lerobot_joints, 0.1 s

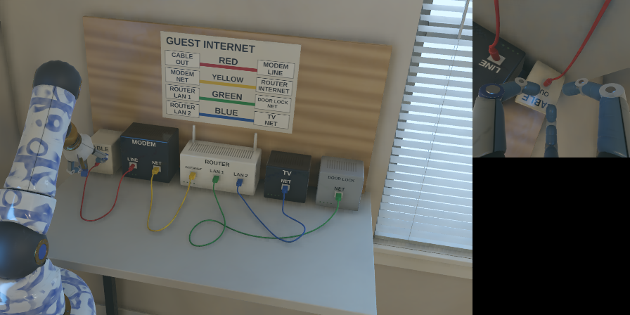R joints 1 41 25 99 -94 25 6, 688 144 80, 67 -1 -75, 0 100 -1, 38, tips 0 -27 132, 23 14 132, -23 14 133. Torso joints 504. Base. Camera -616 -497 848, 87 12 -47, 16 -99 4
{"j1.pos": 0.7, "j2.pos": 41.5, "j3.pos": 24.9, "j4.pos": 99.2, "j5.pos": -93.9, "j6.pos": 25.0, "j7.pos": 6.5, "grip.pos": 27, "thumb_x.pos": 0.0, "thumb_y.pos": -27.2, "thumb_z.pos": 132.5, "index_x.pos": 23.4, "index_y.pos": 13.6, "index_z.pos": 132.3, "middle_x.pos": -23.2, "middle_y.pos": 13.6, "middle_z.pos": 132.6, "t1.pos": 504.4, "forward.pos": 0.0, "left.pos": 0.0, "turn_left.pos": 0.0}

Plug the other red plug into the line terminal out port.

{"j1.pos": 6.6, "j2.pos": 35.3, "j3.pos": 32.6, "j4.pos": 101.7, "j5.pos": -73.2, "j6.pos": 28.0, "j7.pos": -12.8, "grip.pos": 28, "thumb_x.pos": 0.0, "thumb_y.pos": -27.8, "thumb_z.pos": 132.4, "index_x.pos": 24.3, "index_y.pos": 14.2, "index_z.pos": 132.3, "middle_x.pos": -24.1, "middle_y.pos": 13.9, "middle_z.pos": 132.6, "t1.pos": 504.9, "forward.pos": 0.0, "left.pos": 0.0, "turn_left.pos": 0.0}
